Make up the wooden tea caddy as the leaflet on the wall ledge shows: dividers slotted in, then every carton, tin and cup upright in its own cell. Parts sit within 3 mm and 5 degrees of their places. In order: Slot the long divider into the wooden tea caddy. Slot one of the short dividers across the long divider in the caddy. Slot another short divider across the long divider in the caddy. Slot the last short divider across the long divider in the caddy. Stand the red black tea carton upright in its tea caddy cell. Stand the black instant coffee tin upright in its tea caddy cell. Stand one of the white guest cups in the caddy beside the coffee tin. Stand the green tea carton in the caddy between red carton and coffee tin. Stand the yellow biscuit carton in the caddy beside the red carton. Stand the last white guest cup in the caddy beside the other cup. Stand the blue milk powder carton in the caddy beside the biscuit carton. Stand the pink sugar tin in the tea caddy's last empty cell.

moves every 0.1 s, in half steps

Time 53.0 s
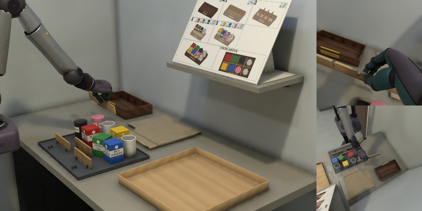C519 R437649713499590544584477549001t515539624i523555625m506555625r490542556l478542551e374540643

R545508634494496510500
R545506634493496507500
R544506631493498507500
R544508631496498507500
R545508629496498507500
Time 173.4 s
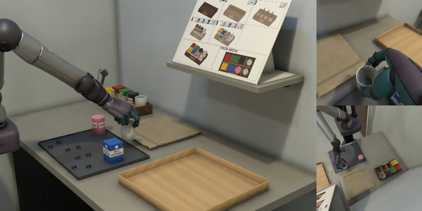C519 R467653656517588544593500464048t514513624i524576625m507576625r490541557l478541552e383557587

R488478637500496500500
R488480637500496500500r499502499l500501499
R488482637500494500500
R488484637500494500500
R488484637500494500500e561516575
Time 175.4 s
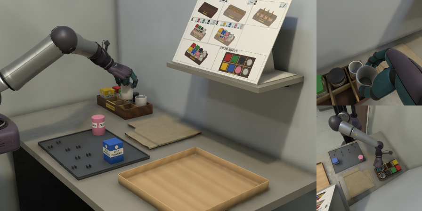C519 R460643750511589545597500476048t515513624i524576626m506576625r490543555l478542551e413572647

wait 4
R499498494
hold
R499496494
Rt500510499
hold
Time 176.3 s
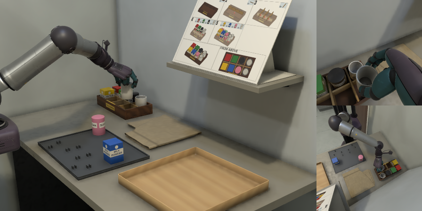C519 R460642750511589545597500476048t515513624i524576626m506576625r490543555l478542551e413572647

hold
R501520498
R501544498
R501568498499498497500
R501578498e518536516
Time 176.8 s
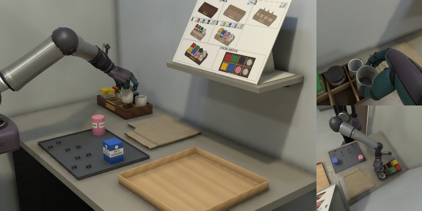C519 R460648750511589545597500476048t515513624i524576626m506576625r490543555l478542551e414574648

R499576497e519538515
R499570497500500500500
R499552497
R498536499
R499520497
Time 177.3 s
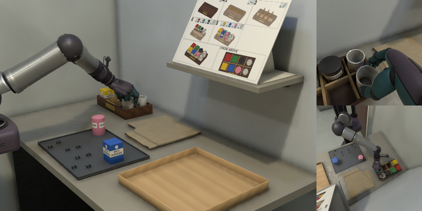C519 R460661749512589545597499477048t515513624i524576626m506576625r490543555l478542551e417580650

hold
hold
hold
R498502499t500505500i500497500m500497500
Rt499500500i500499500m500499500
R498502499t500498500i500502500m500502500
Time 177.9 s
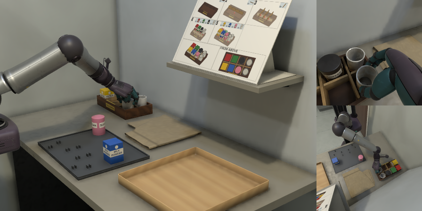C519 R460663749512589545597499477049t515512624i524576626m506576625r490543555l478542551e417581651

Rt500496500i500504500m500504500
Rt500494500i500510500m500509500r500499502l500499501
Rt500496500i500508500r501496504l501497503
Rt500499500i500504500m500504500r500499505l501497504
Rr500499503l501499506
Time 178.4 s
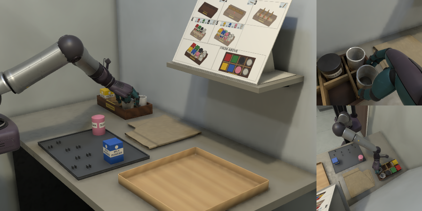C519 R460663750511589545597499477064t515507624i524586626m506585625r490541559l478539553e417581651

R499486497500502500500t500501500r500501505l500500505
R499464494502504501500
R497444475502506501500
R494434439502510504500r500500502l501500501e484454447
R492440405501514506500e480444420
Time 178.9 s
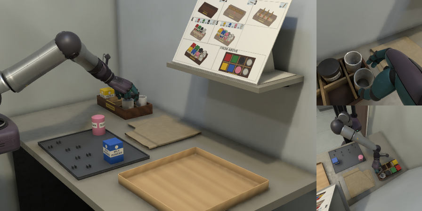C519 R460656746512588545597500474063t515508624i524585626m506585625r490541564l478539559e416576647

R491454378501514506500r500499501e476444404
R489470365501512506500r500499501l500500501e469444397
R488484359501510503500e463448395
R489492358501510503500e457450396
R488494359501510503500e452454400
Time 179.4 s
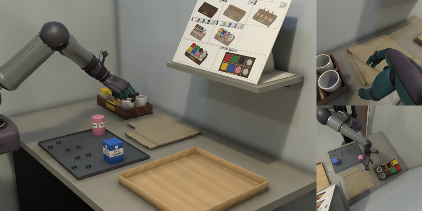C519 R458650720514588545594503466063t514508624i524585626m506585625r490540566l479539560e409565627

R489496358500512504500e446456403
R487498358501512506500e438460408
R487498358501512506500e433462412
R487498358501514506500
R488498359501518506500
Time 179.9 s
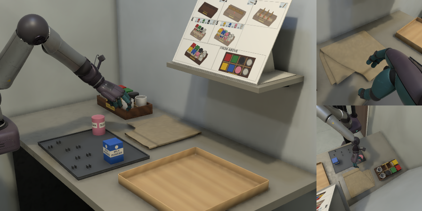C519 R456649691515588544590506458063t514508624i524585626m506585625r490540566l479539560e396556608

R488498359502524508500
R487498361503528509500e419470441
R488498359503532509500e418474447
R487498358503532509500e419478452
R487498358502532511500e417480459
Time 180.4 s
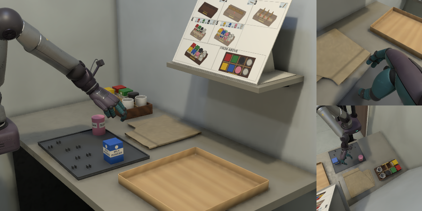C519 R454649662518588543580512441063t514508624i524585626m506585625r490540566l479539560e380550596

R486498360504532512500e420482462
R487498361504532512500e423486467
R488498364503530509500e430490469
R489498369503530509500e436496471
R490498386502526508500e447494483
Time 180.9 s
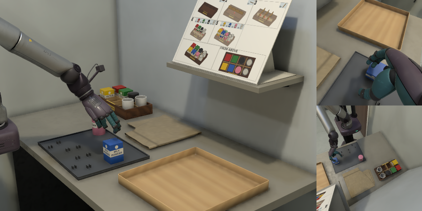C519 R452649634521589542564520426063t514508624i524585626m506585625r490540566l479539560e364547589

R492498412503520507500e460488503
R495498442500514504500e474484514
R496498469e487488516
Re495494508
R499500497500500500500
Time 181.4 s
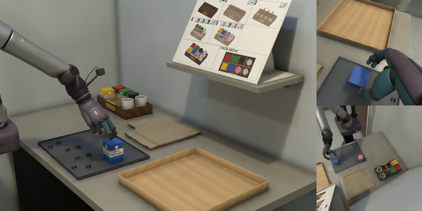C519 R451649622522589540556522420063t514508624i524585626m506585625r490540566l479539560e359545590

hold
R500500500
R500502500t500499500i500502500m500502500
R507516507
R516534513500502500500
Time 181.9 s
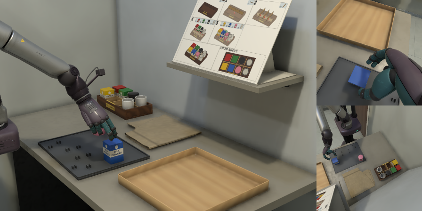C519 R451649622522589540556522420064t514507624i524587626m506587625r490540566l479539560e360546589

R519548515
R517556514
R511552509
R506546506
R502530504
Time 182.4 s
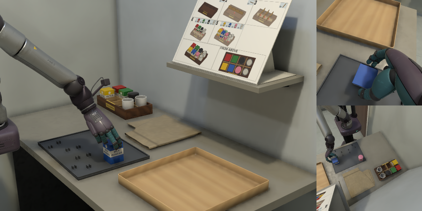C519 R455660624522589540555523420065t514507624i524587626m506587625r490540566l479539560e371550588

hold
R499506502
hold
R498500499
hold
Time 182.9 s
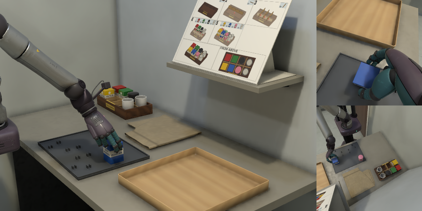C519 R455662624522589540555522420065t514507624i524587626m506587625r490540566l479539560e373551588

Rt501511500i500490500m500488500
R500500500
R500502500t500505500i500491499m500495499
Rt499500500i500499499e504506491
R497504501t500505500i500499500m500497499r500500499l500500499
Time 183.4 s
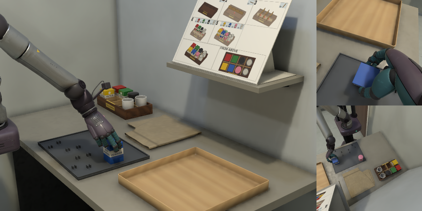C519 R455662624522589540555522420053t515511624i524579625m506580625r490540566l479539560e373551587

R497502501t501511499i499497500m500495499r500500497l500500497
Rt501512499i499496500l501500497
Ri499495500m500494500r500500497
Rr500500497l501501498
Rm500494499l501500498
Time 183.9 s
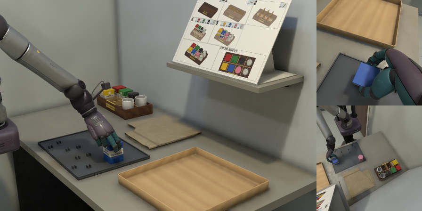C519 R455662624522589540555522420051t515513624i523578626m506579625r490540561l479540556e373552586

R500496500r500500497l500500498
R499476502i500496499l500500498
R498450506r500501497l500500498
R497418527e449462531
R493400552l500501498e447460542
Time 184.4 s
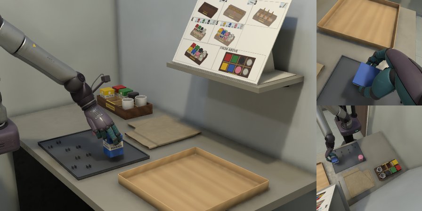C519 R455654626522589540555522420051t515513624i524578625m506579625r491541558l479540553e369548589

R490404586r499501498e464464548
R487422613e487470553
R486446633e516480556
R485466642r500502499l500501499e538490555
R485480645e556500553
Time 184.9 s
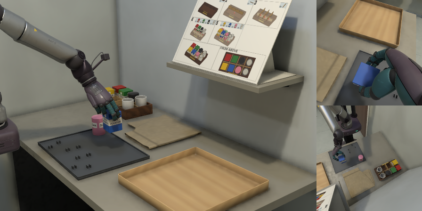C519 R452641650522589540555522420051t515513624i524578625m506579625r490543556l478541551e367542600

R484490647e570508554
R484496647e579514558
R485498649e585520564
R484500647e585526571
R484500647e585530579
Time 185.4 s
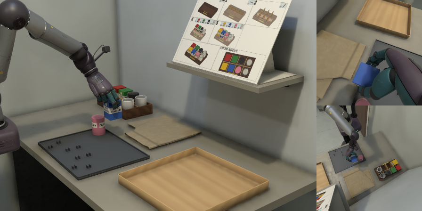C519 R450640681522589540555522420051t515513624i524578625m506579625r490543556l478542551e383545612

R484500647e580534587
R483500648e577540595
R483502648502502501500e568544601
R481500647e561546608
R482500646e551548613
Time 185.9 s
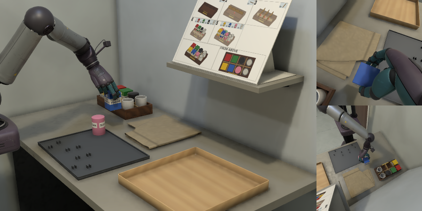C519 R447640711522589540554523419051t515513624i524578625m506579625r490543556l478542551e398553631

R482500646501500498500e543552618
R484500647e534556622
R484500647e523560624
R484500647e510562628
R482500646e499566630
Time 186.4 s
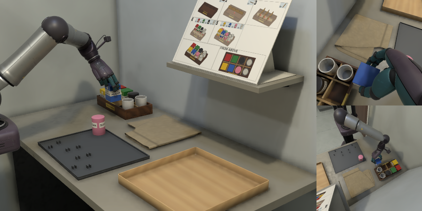C519 R444641742522589540554523419051t515513624i524578625m506579625r490543556l478542551e404564655

R482500646e488570633
R483502644e477574635
R484500640e466578635
R487500632e454582630
R488500604
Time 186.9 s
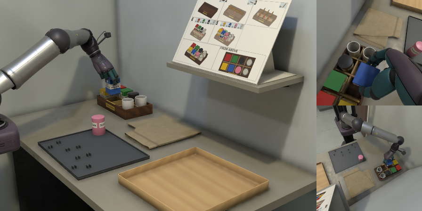C519 R441641771522589540554522419051t515513624i524578625m506579625r490543556l478542551e400579682

R492500576
R495498542
R498496518
hold
hold
hold
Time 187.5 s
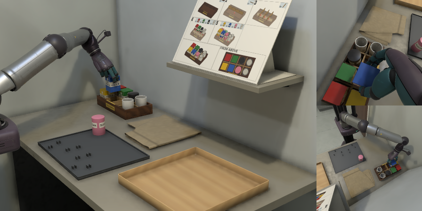C519 R440641779522589540555523419051t515513624i524578625m506579625r490543556l478542551e394586692

R501520498
R502544497
R503570495500498500500
R503580495
R500580496
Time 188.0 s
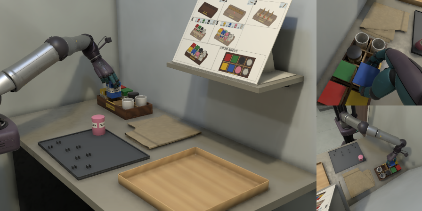C519 R440650779522589540555523420051t515513624i524578625m506579625r490543556l478542551e396589693

R499572497e512536508
R498556496
R499538497
hold
R499508497
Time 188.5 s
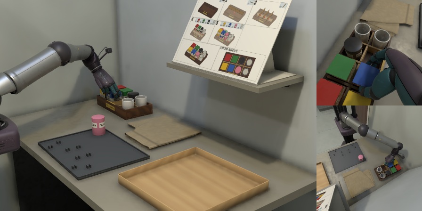C519 R440662779522589540555523420051t515513624i524578625m506579625r490543556l478542551e397594693

R499500497499500502500
hold
hold
R498500496500500500500
hold
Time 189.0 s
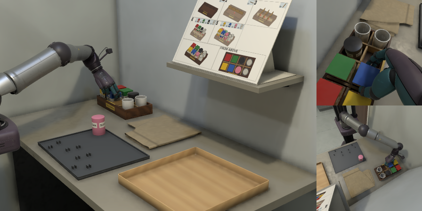C519 R440662779522589540555522420051t515513624i524578625m506579625r490543556l478542551e397594693

hold
hold
R499500497t500506500i500498500m500498500
R499502497t499500500i500500501m500500501
Rt500498500i500502500m500502500
Rt500496500i500504500m500504500
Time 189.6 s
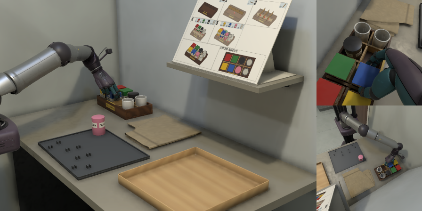C519 R440663778522589540555522420054t515511624i524579626m506580626r490543556l478542551e397595693

hold
hold
hold
hold
R499482497501496498500
R500470493501490498500
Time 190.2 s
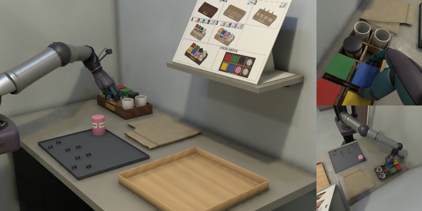C519 R440662779522589540556522420059t516509625i524582626m507583626r490543556l478542551e397594693

R500462481502478494500
R501464465503466492500
R500470438502458489500t500501500i500502500m500501500r500498504l500498504e543424407
R497472412502454489500l500499503
R494476387502454489500r500498507l501498506
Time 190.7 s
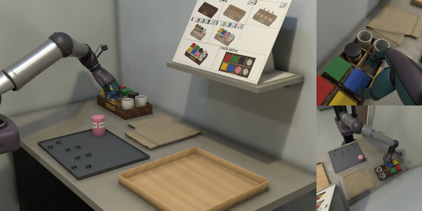C519 R440656771517587545573520435060t516509625i524584626m507584626r490541559l478540554e403581679

R492480369503456492500r500500504e523406353
R490484356503460492500r500500504l500500503e511412350
R488488352502462494500l500500502e498420351
R489490355500460493500r500500502e483426356
R489492358501458491500e469432359
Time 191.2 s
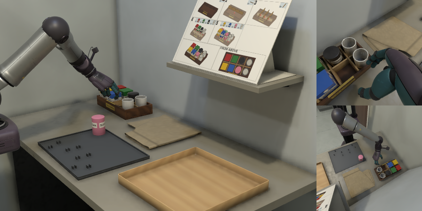C519 R439652744509586551590515459060t516509625i524584626m507584626r490541564l478539559e405563649

R490494360501456491500r500499501l501500501e458438361
R492492361501454491500r500499501e447444364
R491492363501452491500
R492492364502452489500
R492494364502452489500
